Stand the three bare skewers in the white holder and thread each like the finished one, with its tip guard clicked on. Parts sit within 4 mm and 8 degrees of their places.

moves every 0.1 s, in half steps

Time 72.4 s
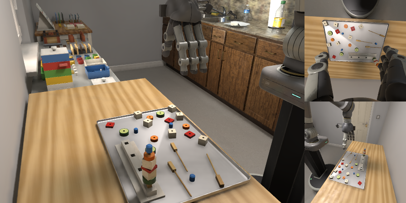C525 R518549433500600500537500407152t500408676i530590678m500590678r470590678e609452460

hold
Ri500503499r500503499
Ri500513494r500513494
Ri500520490r500520490
Ri500527483r500527483
Ri500521485r500521485
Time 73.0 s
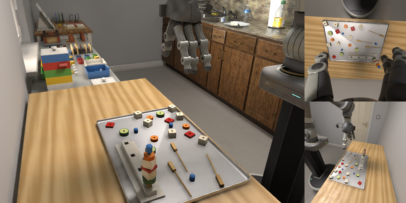C525 R518549433500600500537500407152t500407676i530615665m500590678r470615665e609452460

Ri500513489r500513489
Ri500507494r500507494
hold
Rt500501500m500499500
R500498500t500509500m500491500
R500496500t500512500m500488500
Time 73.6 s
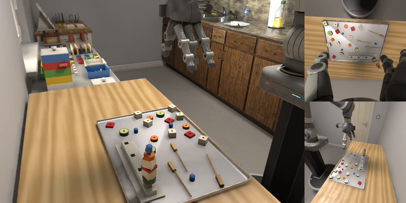C525 R518549433500600500537500407152t500410676i530625657m500587679r470625657e609452460

R500494500t500511499m500489499
Rt500509499m500490499
Rt500507500m500489500
Rt500507500m500488500
Rt500507500m500488500
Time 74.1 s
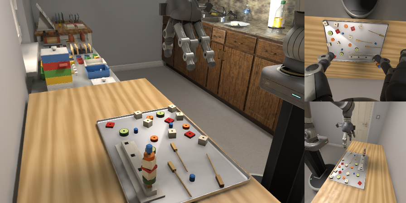C525 R518548433500600500538500407119t500425676i530625657m500568678r470625657e610452460

Rt500507500m500488500 B502500497
Rt500508500m500488500 B509500484
Rt500508499m500488500 B518499467
R494504503t500509499m500488500 B523499456
Rt500509500m500488500 B522499459
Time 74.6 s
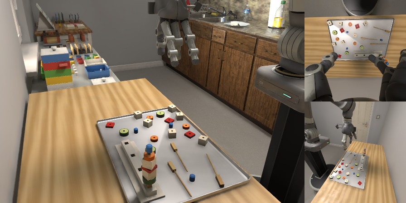C525 R509549442500600500529500404089t500436676i530625657m500549678r470625657e602452461

Rt500510500m500488500 B516500471
R504496499t500510500m500488500
R503498497t500510500m500488500
Rt500511500m500488500
Rt500512500m500488500
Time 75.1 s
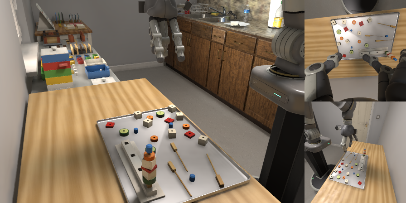C525 R504548448500600500524500403058t500450676i530625657m500531678r470625657e598452462

Rt500512500m500490500
Rt500512500m500495500
Rt500512500m500497500
Rt500512500m500498500
Rt500512500
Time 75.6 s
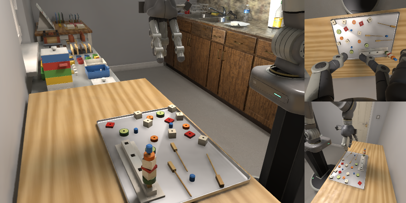C525 R504548448500600500524500403031t500467676i530625657m500521678r470625657e598452462

Rt500501499m500497499
Rt500506498i500496504m500488496r500496504
R501506496500502500500t500505500i500500501m500501500r500500501
R504520484500506500500t500504500m500503501
R506538473500512500500t500503501i500501499m500506502r500501499
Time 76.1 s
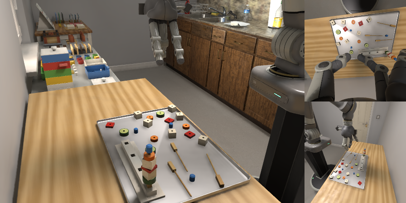C525 R504551446500600500522500402019t500475675i530624658m500518677r470624658e597452461

R509554462500518500500t500503499i500499500m500494498r500499500
R510558457500520500500t500500501i500501499m500501500r500501499
R508548464500516500500t500501501i500504497r500504497
R507532475498510501500t500500501i500503497r500503497
R505516488t500501500i500502498m500502501r500502498
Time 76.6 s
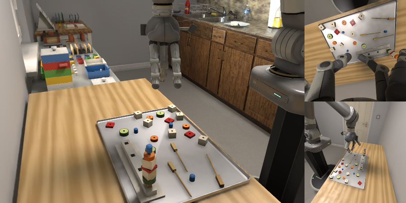C525 R506564437501600500507500400019t500477676i530624658m500520677r470624658e593454458

Ri500501499r500501499
R499498502500500500500
hold
hold
R506522494501520502500
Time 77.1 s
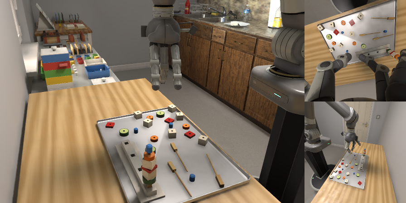C525 R506564437500600500507500400020t500477676i530624657m500521678r470624657e593454458

R512546486501540502500
R516566478500554500500
R520578475500564500500
R522584476500568500500
R522586476500568500500
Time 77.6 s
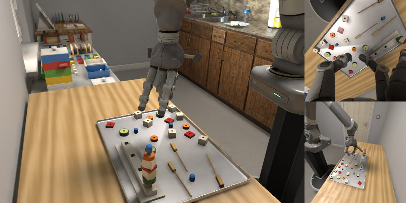C525 R511583431500600500455501411020t500477676i530624657m500521678r470624657e588456453

R521586475498568501500
R520584475499568502500
R521584475501568502500
R522582476500566500500
R517568480498554501500
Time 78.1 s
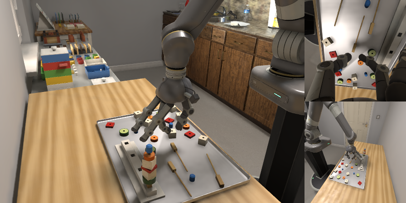C525 R517607424501600501409501458020t500477676i530624657m500521678r470624657e579463442

R512550486499540502500
R508526493501522502500
hold
R500500500498500501500
hold
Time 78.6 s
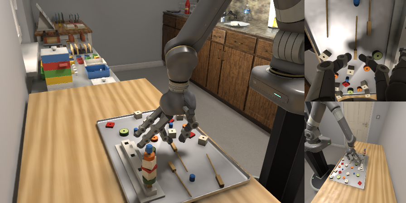C525 R519614422500600500403500476020t500477676i530624657m500521678r470624657e576466438

R500500500500500500500
hold
hold
R502518499500498500500
R503536497500496500500
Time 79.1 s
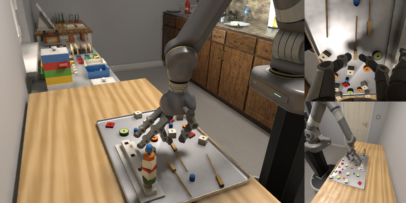C525 R519615422500600500403500476020t500477676i530624657m500521678r470624657e575467438

R501534498
R500522500t500505500m500496500
R502516501m500495500
R500516500t500505500m500495500
Rt500505500m500495500
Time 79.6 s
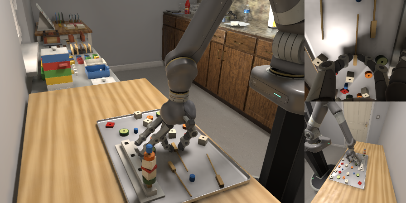C525 R519622422500600500403500475012t500481676i530624657m500516678r470624657e571470436

Rt500505500m500495500
Rt500505500m500498500
Rt500502499i500499501m500496498r500499501
Rt500505497i500493506m500491496r500493506
hold
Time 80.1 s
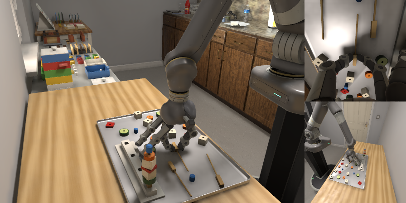C525 R519622422501600500403501475008t500482676i530621660m500513678r470621660e571470436

Rt500507497i500492506m500490496r500492506
R498498499t500510496i500492506m500485493r500492506
R498484499t500511496i500492506m500484493r500492506
R498458499496498499500i500492505r500492505
R494436495491498497500i500492505r500492505e527472527
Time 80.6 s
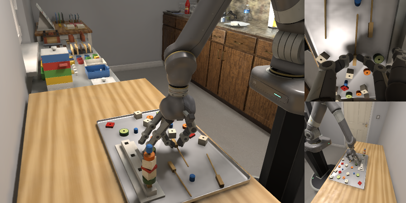C525 R519616421501600498403500474006t500483675i530608669m500513677r470608669e573468438

R481440485476498489500i500492505r500492505e505484536
R466452473461496481500i500492505r500492505e474502546
R455460468451494477500i500492504r500492504e452520542
R450462465443494478500e434536543
R450470459439494477500e416552555
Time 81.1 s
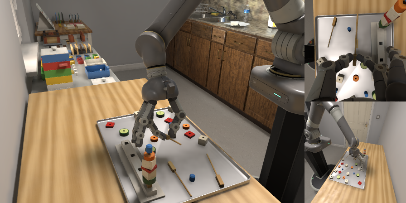C525 R509603412519589459406505468006t500483675i530597675m500513677r470597675e566469448

R448480460436494476500i500497501r500497501e403572565
R446492462434496476500e398592569
R450504461437496478500
R455512462442498480500
R458518465446500481500e423624542
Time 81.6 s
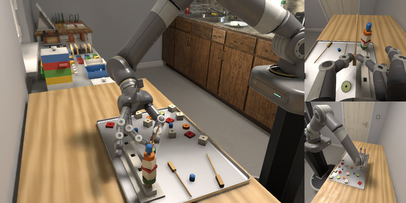C525 R496601400537548421408504460006t500483675i530595676m500513677r470595676e541494465

R463522467449500482500e433632535
R468528470454500485500e447632531
R474538477463502488500
R483536484477502492500
R494520494
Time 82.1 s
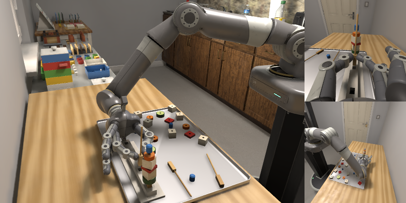C525 R488608394541516410409501458006t500483675i530595676m500513677r470595676e529526471

R500504500498502499500
R502500499
hold
hold
R500506500
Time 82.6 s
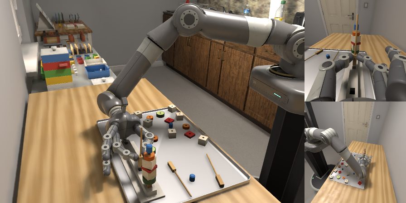C525 R489609394541516410409501459006t500483675i530595676m500513677r470595676e528527471

R501514502
R501516502
R500512500
R502510499
R502510499
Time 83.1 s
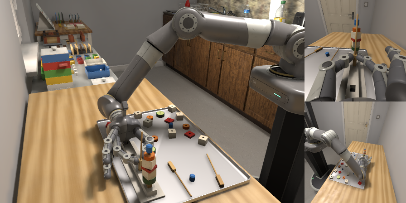C525 R489612394541516410409501459006t500483675i530595676m500513677r470595676e528530471

R500508500
R500508500501498502500
R499506502505498503500
R499506504509500503500
R499506504512500505500
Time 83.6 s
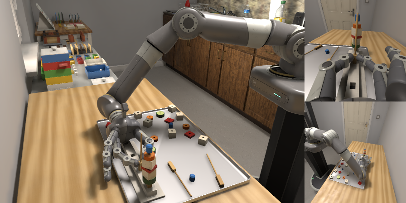C525 R489614394541521411409501458006t500483675i530595676m500513677r470595676e528530470

R499506504514500506500t500508497m500488495
R499508502512500507500t500503499m500496499
R499506502510500505500t500499500m500501500
Rt500498500m500502500
Rt500496500m500503499
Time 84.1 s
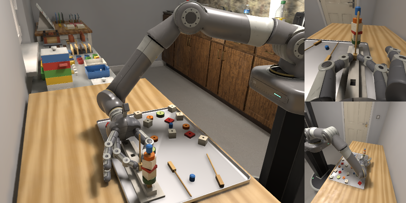C525 R488616395540530413409501458010t500482675i530595676m500515678r470595676e529525468

Rt500496500
Ri500502499m500503500r500502499
Ri500515492m500503501r500515492
R495484510i500517491m500503501r500517491
R488462529i500516490r500516490
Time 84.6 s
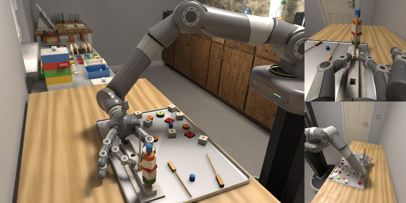C525 R487614397540530413409501458017t500478675i530609669m500519678r470609669e529524468

R483440547502500499500i500515489m500502500r500515489
R482426556505502496500i500513490r500513490
R486428548516508485500t500499500
R501444531532514469500
R514462512544522459500
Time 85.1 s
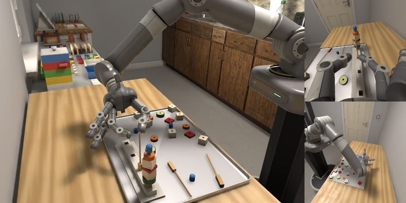C525 R485597408538539416408523469020t500478675i530624658m500520678r470624658e534509471

R520476498547526456500i500501499r500501499e533430438
R522486491545528457500
R524490489546532459500
R524490490546534461500
R524488490545536463500
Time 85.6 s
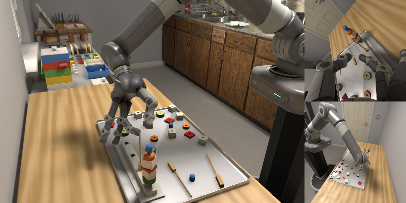C525 R492593407533560427424562517020t500477675i530624657m500521678r470624657e544491454

R524492490546540465500
R524496490544544468500
R526500490543546470500
R524504489541546471500
R524506489540550473500
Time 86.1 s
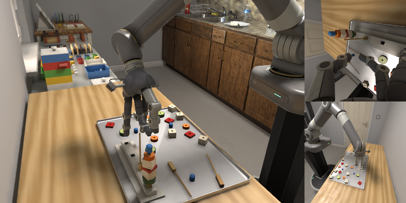C525 R498594404526578443464562569020t500477675i530624657m500521678r470624657e557481438

R524510489540552475500
R526514490539554478500e551490434
R524516490538556480500
R524520490536556483500
R524524489535558485500
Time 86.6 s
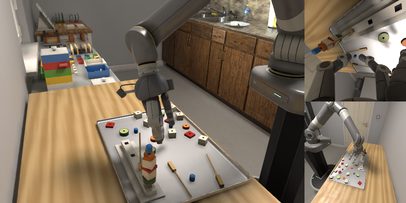C525 R505598402517591462520534592020t500477675i530625657m500521678r470624657e572478421

R524528489534560488500
R526530488533560492500
R526532490532562494500
R526534488530564497500e561538420
R524534490529564499500e565548419
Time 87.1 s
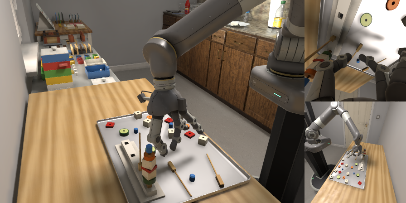C525 R511607399507598484573506569020t500477675i530625657m500521678r470624657e587484401

R524534489528564502500
R522530491525558505500
R517524493519546507500
R511514495510530505500
R504506501
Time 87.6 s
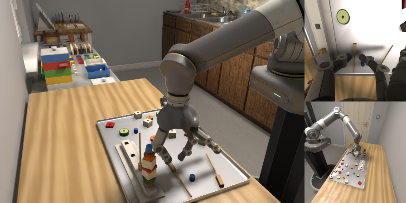C525 R516614398499600500595501532020t500477675i530625657m500521678r470624657e602497386

hold
hold
R499502498
R499518498502498499500
R499534498502496499500
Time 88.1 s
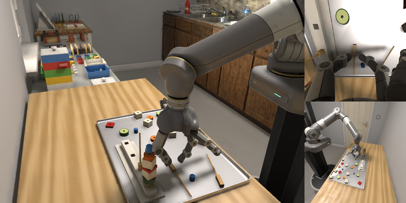C525 R516616398500600500594500534020t500477675i530625657m500521678r470624657e601498385

R499534498
R500526500t500503500m500496500
R498518501t500504500
R500514500m500496500
R500508500t500504500m500496500
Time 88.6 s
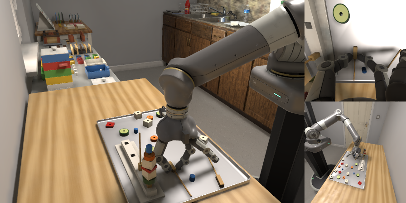C525 R515622397499600500594500534013t500480675i530625657m500517678r470624657e599502383

R502506499499498498500m500496500
Rt500504500m500496500
Rt500501500m500499500
Ri500499501m500496499r500499501
Rt500504499i500493506m500492497r500493506
Rt500505498
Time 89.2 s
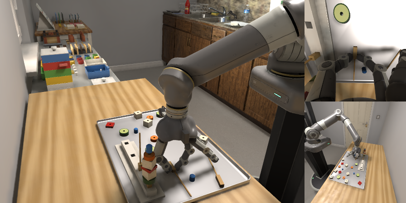C525 R515622397500600500594500535008t500482675i530623659m500513678r470623659e599502384

R502498501i500492506m500492497r500492506
R504490501i500492506r500492506
R509472503t500505498i500492506r500492506
R521460508i500492505r500492505
R546472519i500492505r500492505
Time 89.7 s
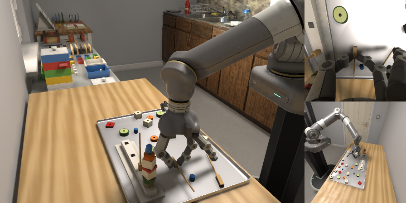C525 R518617398500600500594500535007t500482675i530610668m500513678r470610668e602498385

R565494528i500492505r500492505
R557516522i500492505r500492505
R533530513t500504499i500495503m500495498r500495503
R512530505t500501500i500501499m500498500r500501499
R502518501t500499500i500505497m500501500r500505497
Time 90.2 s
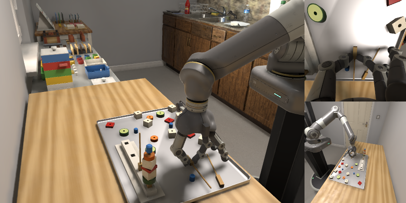C525 R529621403500600500594500535008t500482675i530601674m500513678r470601674e609495385

R501508502t500498500m500502500
R500502500t500497500m500503500
Rt500497500m500503500
Ri500505497m500504500r500505497
R500496500i500512492m500504500r500512492
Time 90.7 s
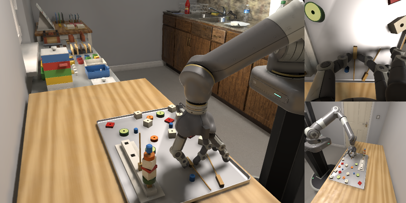C525 R530622403500600500594500535015t500478676i530607670m500517678r470607670e608496385

R502478499500502500500i500514490r500514490
R508462493500504500500i500512491r500512491
R530464476500512500500i500508494r500508494
R551476461500520500500i500504496r500504496
R561488452500524500500i500502498r500502498
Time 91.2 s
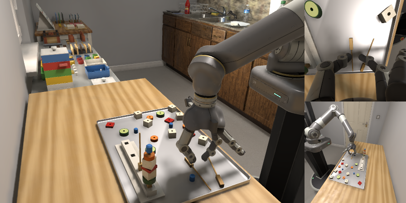C525 R536614398500600500596500526019t500478676i530622659m500520678r470622659e618492386

R561496452500524500500i500504497r500504497
R549500462500520500500
R535500472500514500500i500503497r500503497
R518500484t500499500i500501499r500501499
hold
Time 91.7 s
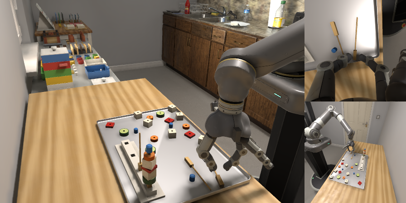C525 R548614389499600500599501511019t500478676i530625657m500520678r470625657e633494385

hold
hold
R501518502e495514491
R501536502e490528482
R499536502500502500500
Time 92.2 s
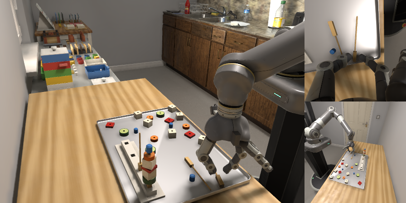C525 R547618389500600500599500511020t500477676i530625657m500520678r470625657e632497383

R501526502t500504500m500496500
R501518502500500500500m500495500
R500514500t500504500m500495500
R500508500t500504500m500495500
Rt500504500m500495500
